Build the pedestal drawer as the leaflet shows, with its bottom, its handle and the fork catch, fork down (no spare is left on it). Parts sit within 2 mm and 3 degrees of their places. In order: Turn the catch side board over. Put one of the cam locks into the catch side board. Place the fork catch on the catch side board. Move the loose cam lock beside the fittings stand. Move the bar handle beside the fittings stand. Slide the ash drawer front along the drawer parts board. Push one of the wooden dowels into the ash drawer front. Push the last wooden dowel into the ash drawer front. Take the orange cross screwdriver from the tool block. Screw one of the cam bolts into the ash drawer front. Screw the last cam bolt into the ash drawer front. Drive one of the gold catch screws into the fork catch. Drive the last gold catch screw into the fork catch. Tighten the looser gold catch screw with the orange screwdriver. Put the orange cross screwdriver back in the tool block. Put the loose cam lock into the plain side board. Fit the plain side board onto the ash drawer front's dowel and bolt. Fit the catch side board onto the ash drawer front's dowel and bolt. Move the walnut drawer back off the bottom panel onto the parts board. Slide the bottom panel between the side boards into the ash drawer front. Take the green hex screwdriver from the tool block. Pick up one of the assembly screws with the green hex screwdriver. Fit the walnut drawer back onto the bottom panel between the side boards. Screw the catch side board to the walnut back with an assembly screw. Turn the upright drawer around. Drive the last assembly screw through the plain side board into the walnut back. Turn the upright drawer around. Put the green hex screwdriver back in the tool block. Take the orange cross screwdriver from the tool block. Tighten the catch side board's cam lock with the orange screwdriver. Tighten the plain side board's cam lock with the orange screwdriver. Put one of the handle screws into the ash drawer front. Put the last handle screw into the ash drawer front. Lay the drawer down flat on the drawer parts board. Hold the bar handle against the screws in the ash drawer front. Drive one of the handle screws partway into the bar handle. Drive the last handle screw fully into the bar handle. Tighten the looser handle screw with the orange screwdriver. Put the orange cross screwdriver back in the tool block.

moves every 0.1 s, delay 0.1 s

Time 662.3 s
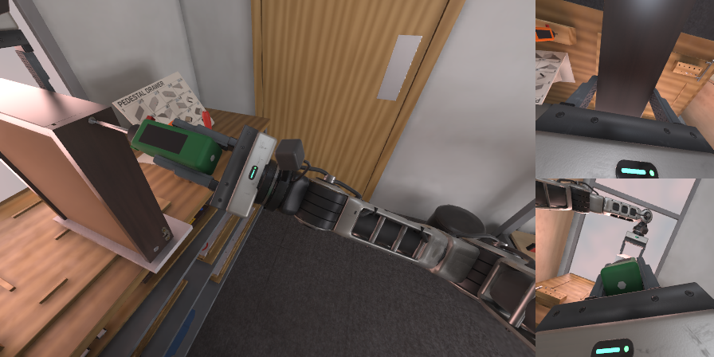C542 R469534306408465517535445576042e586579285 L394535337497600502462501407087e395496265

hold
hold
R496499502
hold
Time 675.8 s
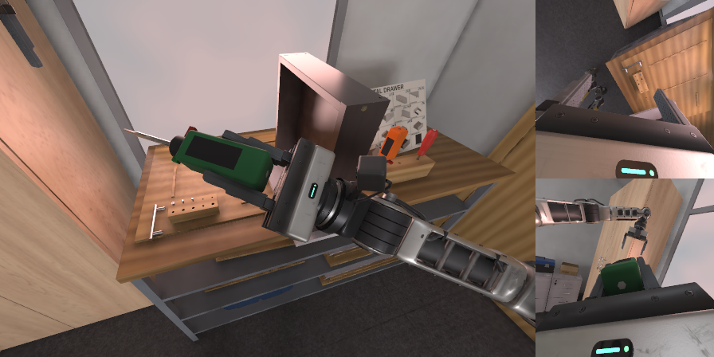C542 R486534298409464518535450579042e602578272 L393523337497600502538500593110e398497270

B500500571
B500500567
B500500562
B500500557
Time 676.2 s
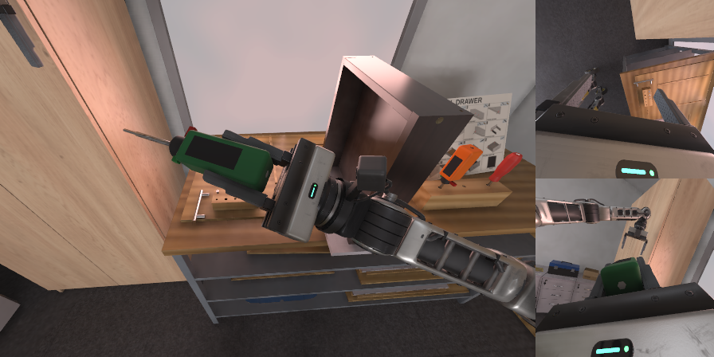C542 R486534298409464518535450579042e604578269 L393523337497600502538500593110e399497272

B500500552
L501499501 B500500546
B500500539
R501500500 L501500500 B500500532
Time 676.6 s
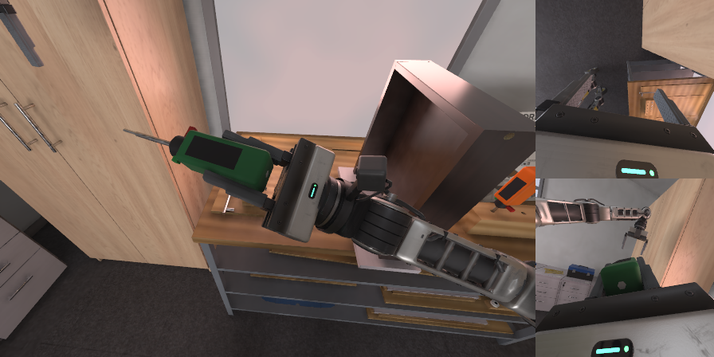C542 R486534298409464518535450579042e603578270 L393522337497600502538500593110e399497271

B500500525
B500500518
R501499500 L501500501 B500500510
hold
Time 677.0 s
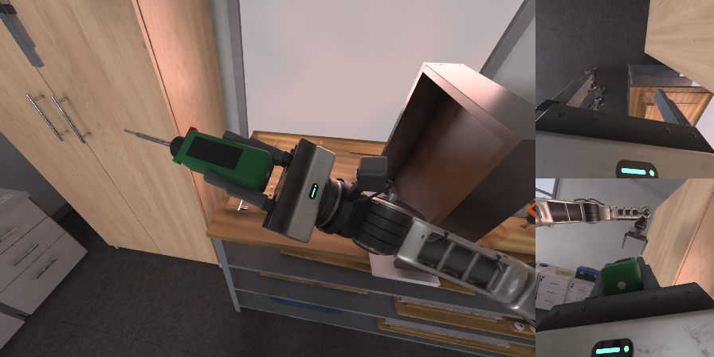C542 R486534298409464518535450579042e603578271 L393522337497600502538500593110e399497270

hold
R500499500
hold
hold
R497500504498502500500
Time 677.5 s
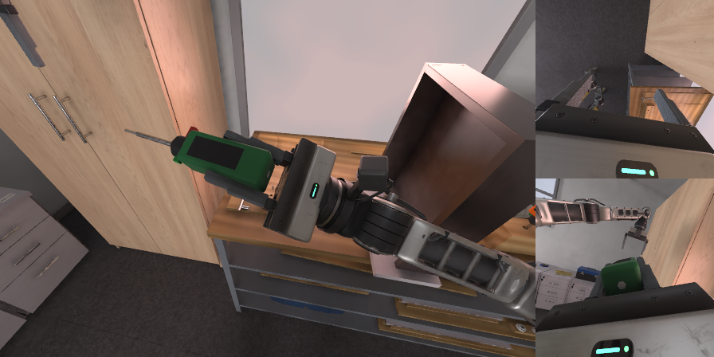C542 R486534298409464518535450579042e603578271 L394523337497600501538500593110e399497270

R494501509496504499500
R489502515492506498500
R485503521489509498500
R483504524487510498500
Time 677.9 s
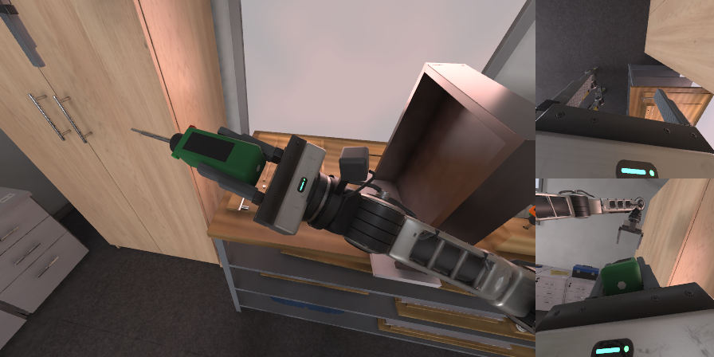C542 R483535303409468528540456580042e599580273 L394523337497600501538500593110e399497270

R483504525487511497500
R483504526487511497500
R483505525487511497500
R483505525487511497500
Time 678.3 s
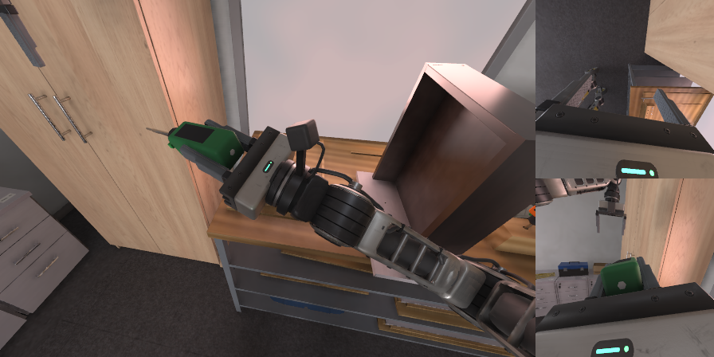C542 R474538316416482550554472580042e580587279 L394523337497600501538500593110e399497270

R484505525486511497500
R484505525486511498500
R484505524487511498500
R483505523487510497500e463494511
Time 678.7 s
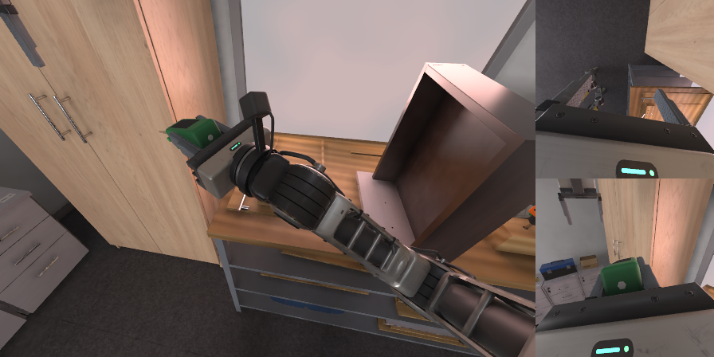C542 R468540326424496565564485575042e567588283 L394523337497600502538500593110e399497270

R484505523487510497500e464490512
R484506523487511497500
R485506523487511497500
R489505523487511497500
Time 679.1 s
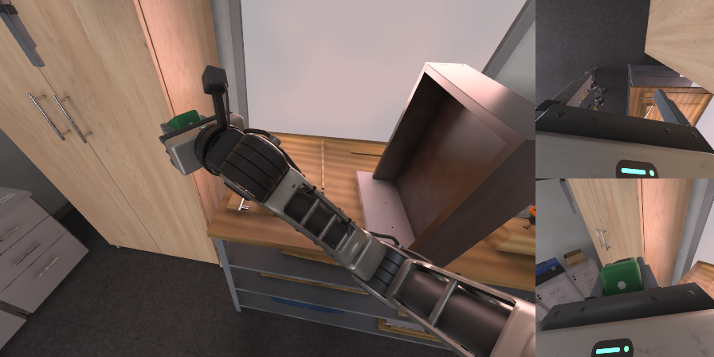C542 R460543336436514575575496565042e550585287 L394523337497600501538500593110e399497270

R494507522487511497500
R504509519487511497500
R515511518487511497500
R521512517487511497500
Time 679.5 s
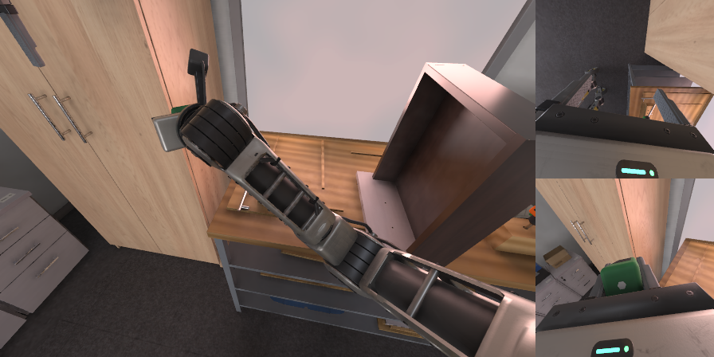C542 R461547347452536580587504550042e537579290 L394523337497600502538500593110e399497270

R524513516486511498500
R524513515486511498500
R524513515487511497500
R524512515487511496500
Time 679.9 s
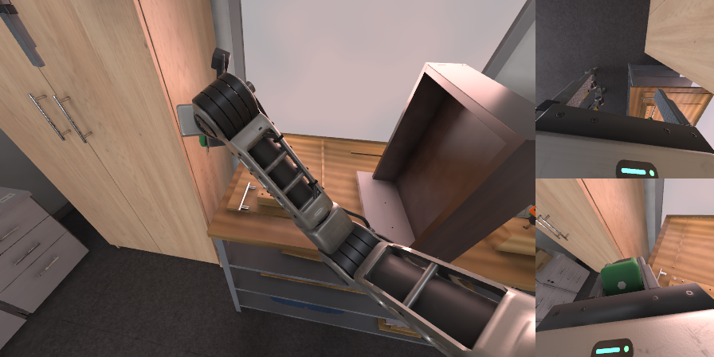C542 R472554354467554577594510533042e535576291 L394522337497600502538500593110e399497270

R524513515487510497500
R524512515487511497500
R524513515487511497500
R524512514487511497500
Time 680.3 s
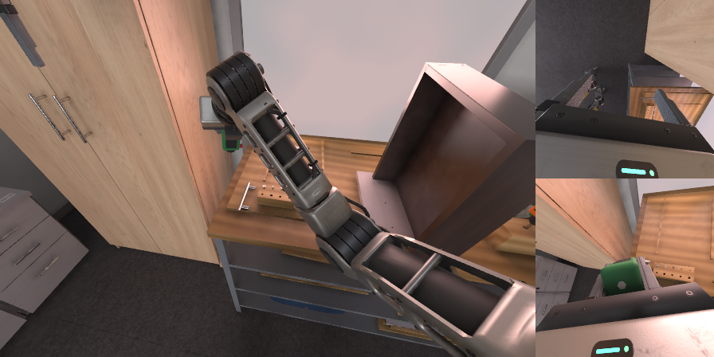C542 R482560361483571568598510515042e534571294 L394522337497600502538500593110e399497270

R524512514487511497500
R524511514487511497500
R523511513486511497500
R523511513486511497500
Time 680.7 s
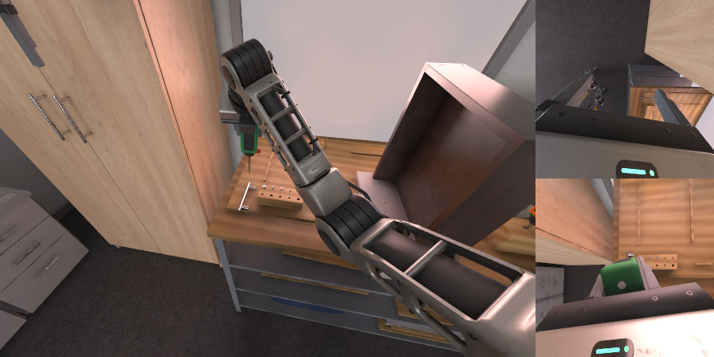C542 R492565366495583556600507498042e534567297 L394522337497600502538500593110e399497270

R522511513487510497500
R519513510490509497500
R515514507493507498500
R508515504496504499500
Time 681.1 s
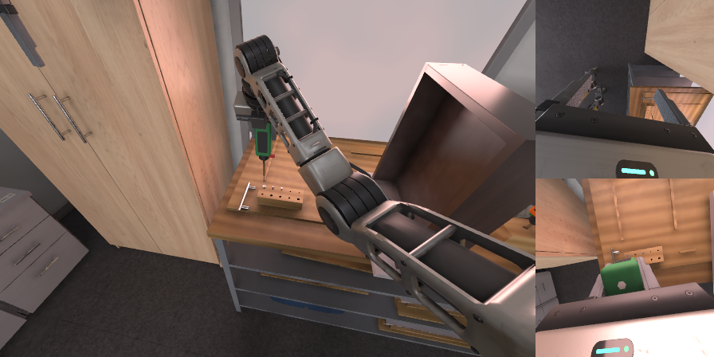C542 R500571371506592540599501483042e533559300 L394522337497600502538500593110e399497270

R503515502
R500513500
R500508500
R500502500
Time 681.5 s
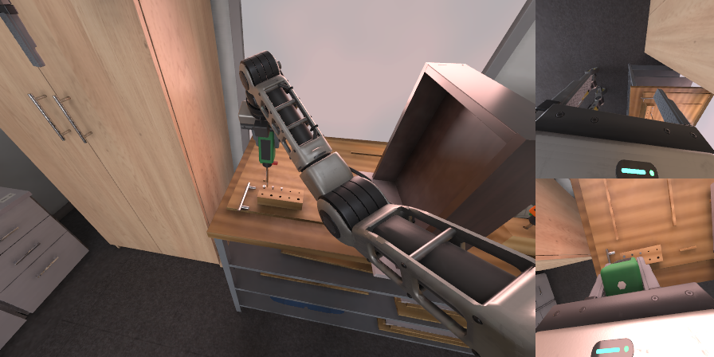C542 R502577372507592537598500481042e534561300 L394522337497600501538500593110e399497270

R500500499499500500500
hold
hold
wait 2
R499499501
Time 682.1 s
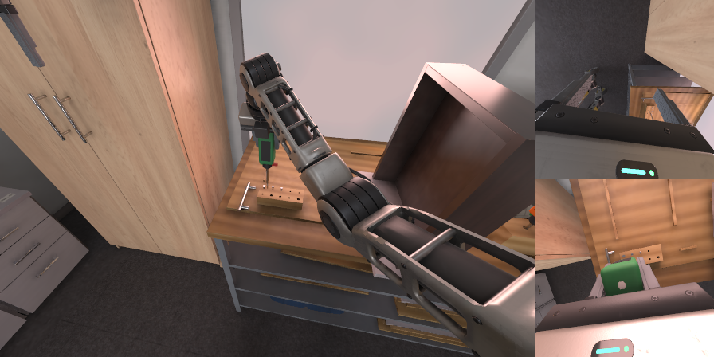C542 R502578372507593537598500481042e534561300 L394522337497600501538500593110e399497270

R498499501
hold
R500498500
hold
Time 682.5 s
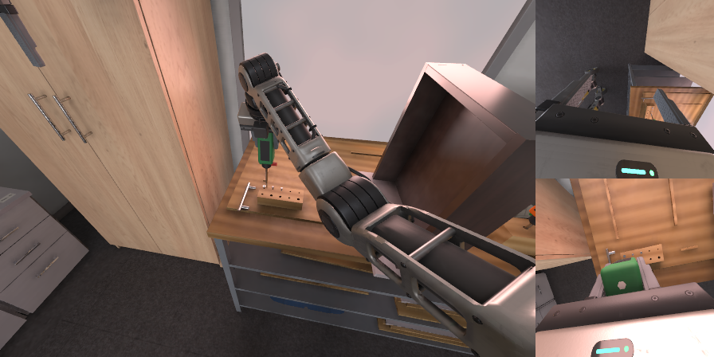C542 R501578372507593537598500481042e534561300 L394522337497600501538500593110e399497270

hold
R500498501500497499500
R500497502500493499500
R499495503500489500500
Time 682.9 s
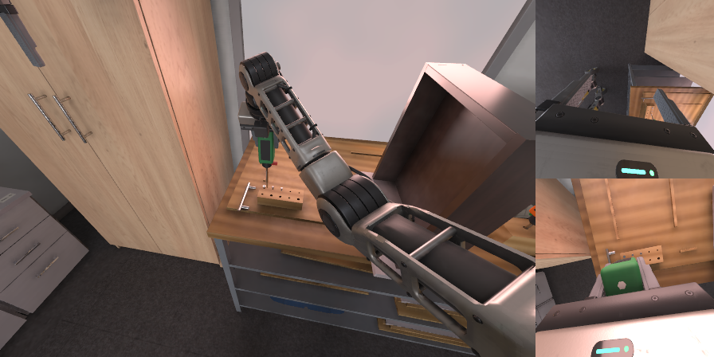C542 R501577373507593537599499484042e534561300 L394522337497600501538500593110e399497270

R499493504500485501500e509497504
R499492505500483500500e510495505
R499492506501482500500
R499492506500482500500
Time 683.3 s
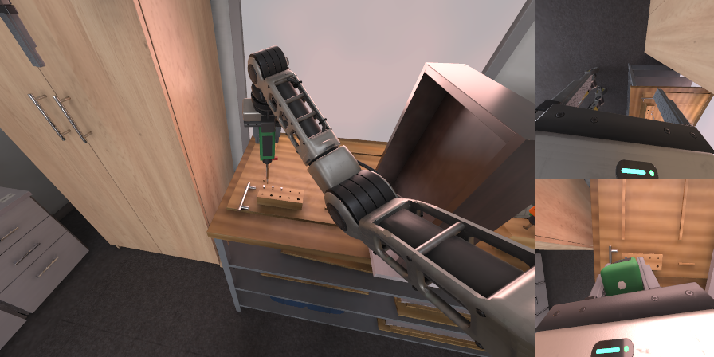C542 R501575375498593537600499507042e537559302 L394522337497600501538500593110e399497270

R500492505500482500500
R499492505500482500500
R499493505500483500500
R499496504500485500500
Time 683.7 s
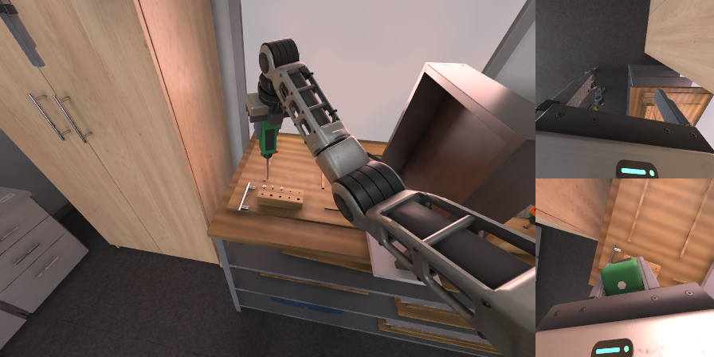C542 R500572377488593535594500534042e540556304 L394522337497600501538500593110e399497270

R500502503500488500500
R500508502501493500500
R500514500
R500513500
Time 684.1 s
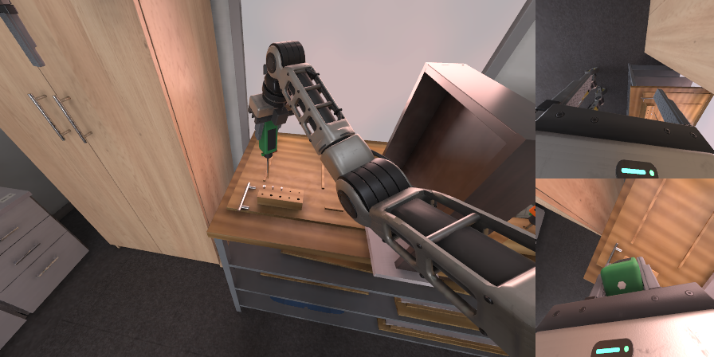C542 R500574379482592534588499548042e541556304 L394522337497600501538500593110e399497270

R500508500499500500500
hold
R500500499500500500500
hold
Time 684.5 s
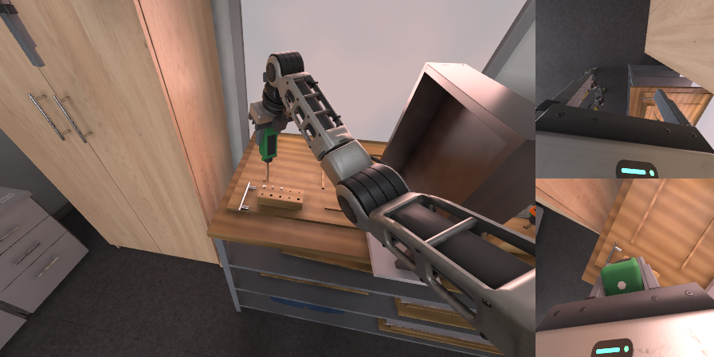C542 R500578379482593533588500548042e542558304 L394522337497600501538500593110e399497270

hold
R497500500
R494502500
R493504499
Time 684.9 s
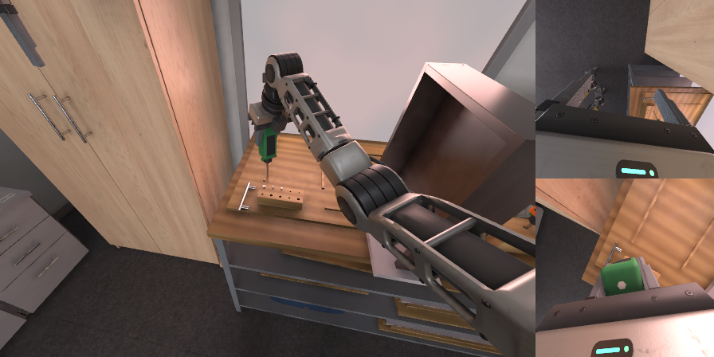C542 R499578379482593533588500548042e541558303 L394522337497600501538500593110e399497270

R494505499
R496505499
R498504499
R499502500
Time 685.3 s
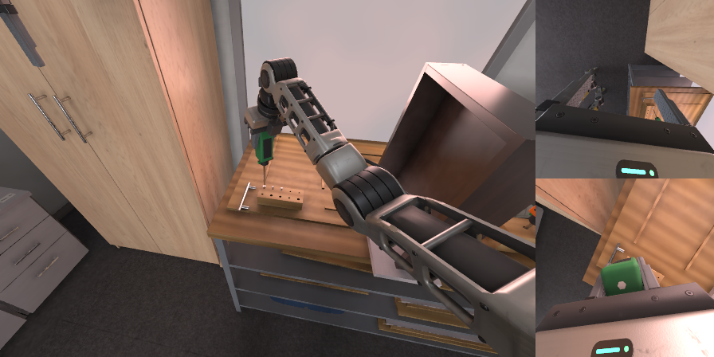C542 R497581378482593533588500548042e540558303 L394522337497600501538500593110e399497270

R500500501
R500499499
R500500498
R502500499
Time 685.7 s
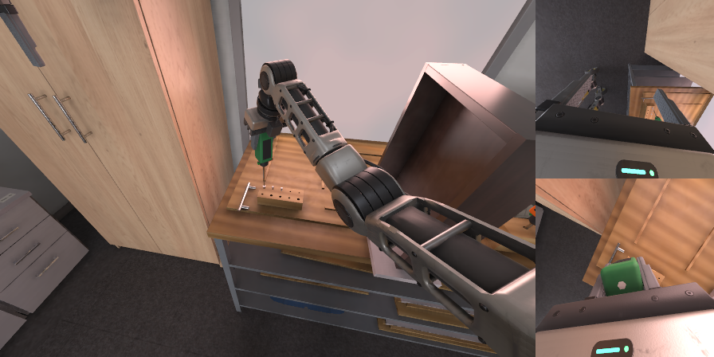C542 R497581378482593533588500548042e540559303 L394522337497600501538500593110e399497270

R502499501
R500499501
R497499499
R499499498
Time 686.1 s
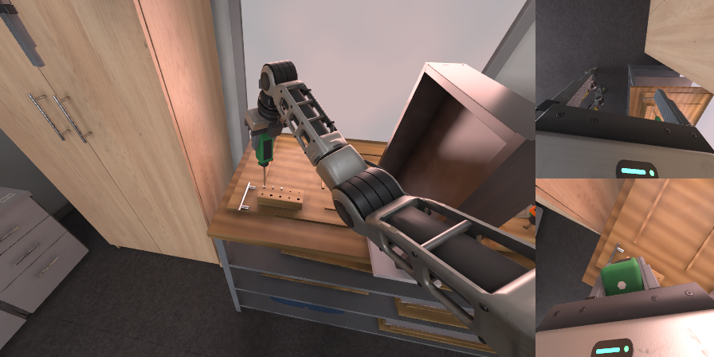C542 R497582379482593533588500548042e540559303 L394522337497600501538500593110e399497270

R502500499
R502500501
R500499502
R499499500
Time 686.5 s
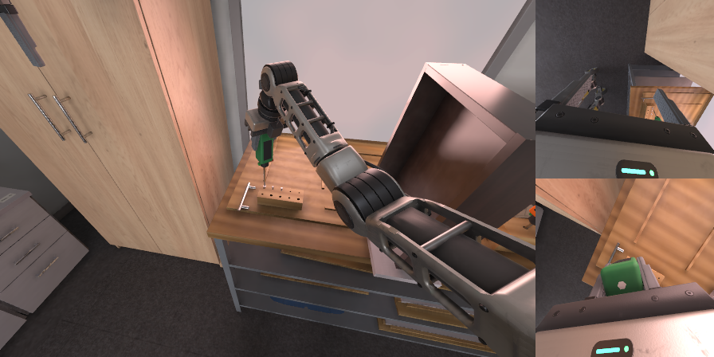C542 R497582379482593533588500548042e540559303 L394522337497600501538500593110e399497270

R499499498
R501500498
R502500501
R500499501
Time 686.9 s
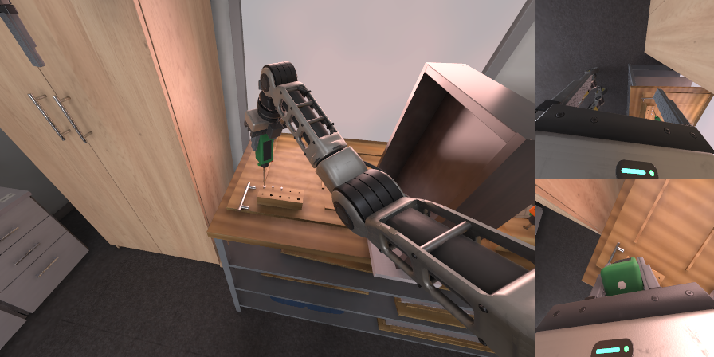C542 R498582379482593533588500548042e540559303 L394522337497600501538500593110e399497270

R498499500
R499500498
R502500498
R502501500
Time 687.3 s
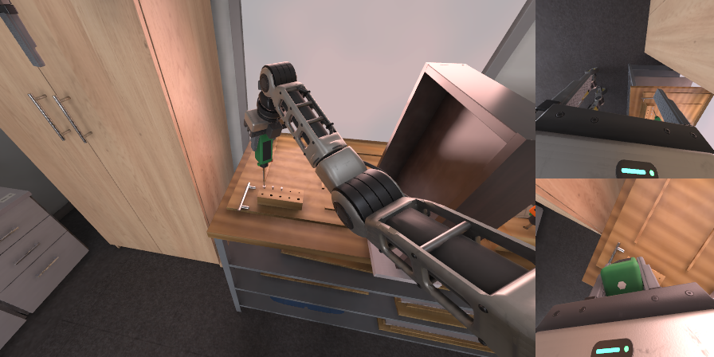C542 R497582378482593533588499548042e540559303 L394522337497600501538500593110e399497270

R499502502
R499502500
hold
R501503500
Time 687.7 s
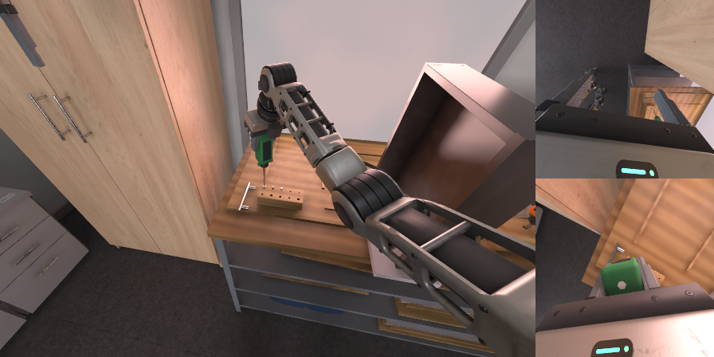C542 R497582378482593533588499548042e540560303 L394522337497600502538500593110e399497270

hold
R500504500
R499504500
R499503500
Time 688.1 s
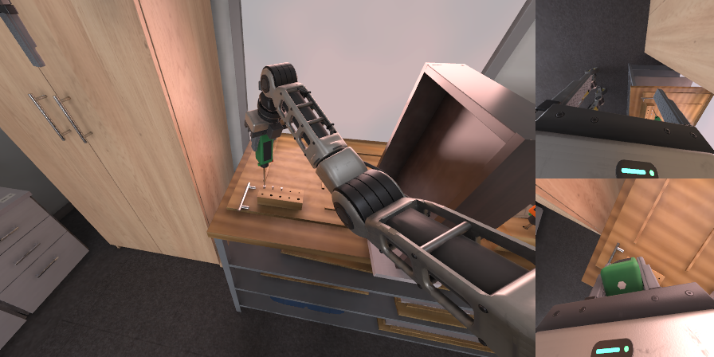C542 R497582379482593533588499548042e540560303 L394522337497600502538500593110e399497270

R500501500
R500497500
R501492500
R500486500
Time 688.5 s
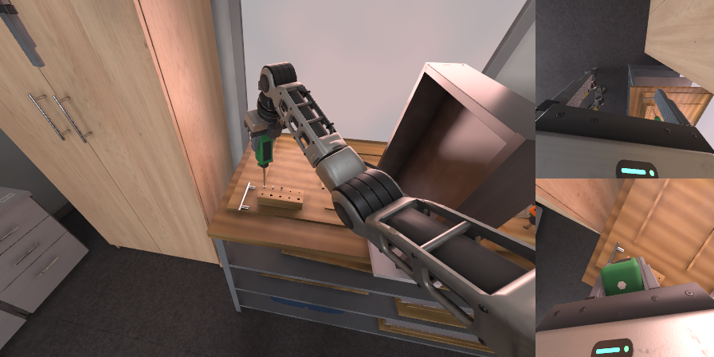C542 R497582378482593533588500548042e540559302 L393522337497600501538500593110e399497270

R500483500
R500483500
R500484500
R500488500
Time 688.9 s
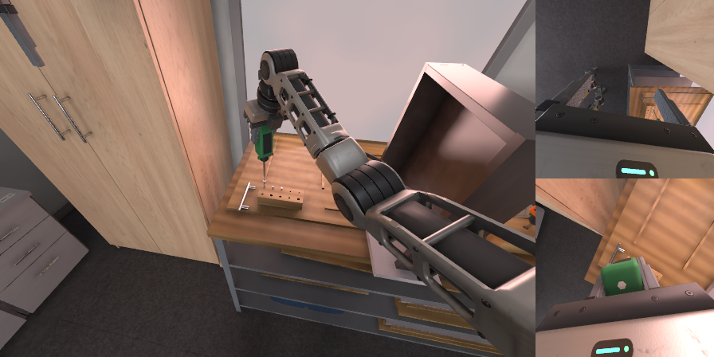C542 R497575378482593533588500548042e539555304 L394522337497600501538500593110e399497270

R500492500
R500495500
hold
hold
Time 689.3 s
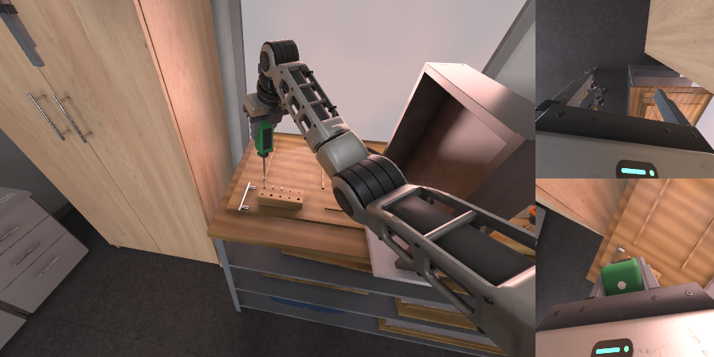C542 R497573379482593533588500548042e539554304 L394522337497600501538500593110e399497270

hold
R500491499
R499482499
R495468498502499501500
R491457496503499502500
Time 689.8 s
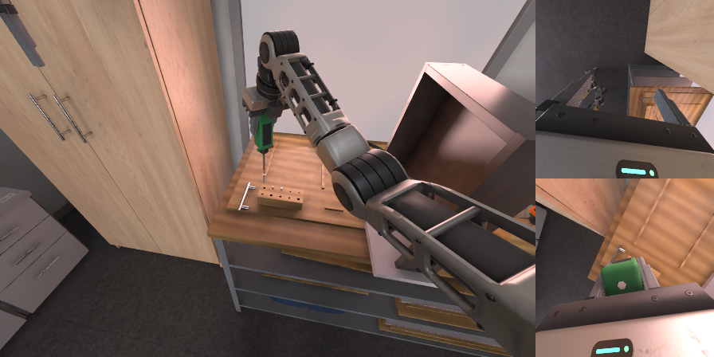C542 R497568378482593533588500548042e539552305 L394522337497600501538500593110e399497270

R485450493505498503500
R481450492506498504500
R479450492507498505500
R479449491507497505500
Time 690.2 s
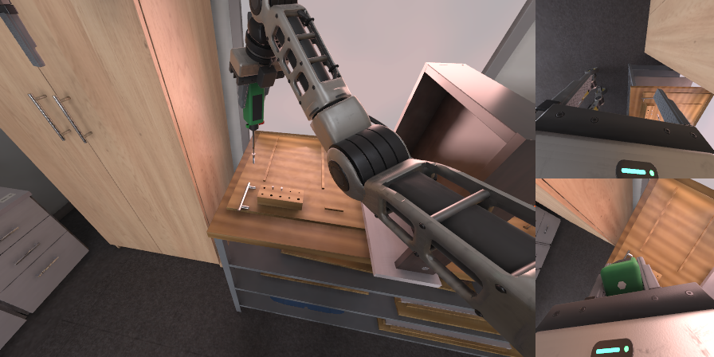C542 R489544375475588541586500551042e534540306 L394522337497600501538500593110e399497270

R479449491507497505500e498472501
R479450491507497505500e498468501
R480450492507498505500e497466499
R479449491507497505500e494465496
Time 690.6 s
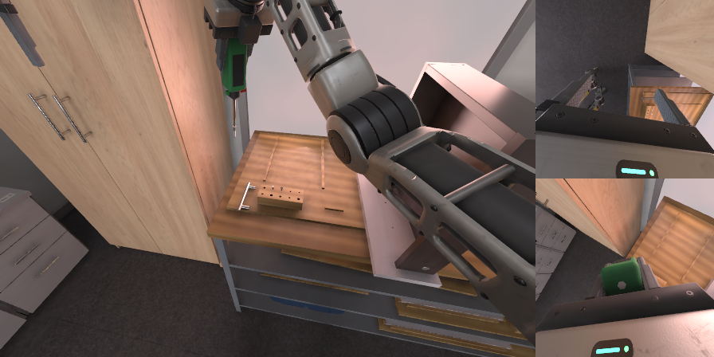C542 R481525372468582548584501555042e533531306 L394522337497600501538500593110e399497270

R482450489507497505500e494467495
R487450488507498505500e499469494
R496451485507498505500e504474496
R506451481507497505500
